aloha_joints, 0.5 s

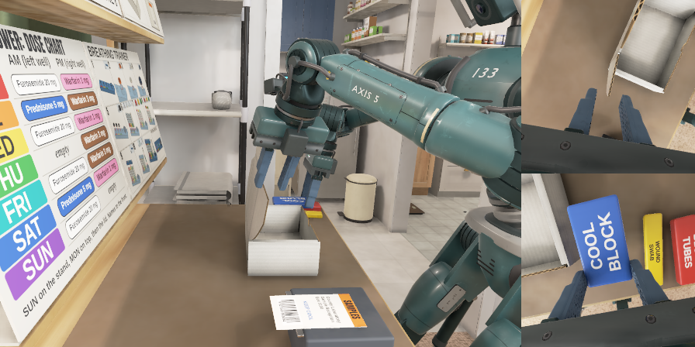R joints 60 45 -70 124 60 -96 74, 396 -157 84, 20 0 -98, -2 -100 0, 57. L joints 77 43 -62 97 85 -87 -30, 524 153 214, 21 -33 -92, -97 -19 -16, 31. Torso joints 379. Base. Camera 596 795 387, -8 -97 -24, -100 7 3
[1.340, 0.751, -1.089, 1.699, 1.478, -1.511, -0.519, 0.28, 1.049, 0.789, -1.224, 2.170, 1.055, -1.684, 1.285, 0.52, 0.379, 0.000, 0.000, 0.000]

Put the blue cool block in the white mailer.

[1.339, 0.751, -1.089, 1.699, 1.478, -1.510, -0.519, 0.28, 1.204, 0.594, -1.227, 2.041, 1.155, -1.778, 1.336, 0.42, 0.379, 0.000, 0.000, 0.000]
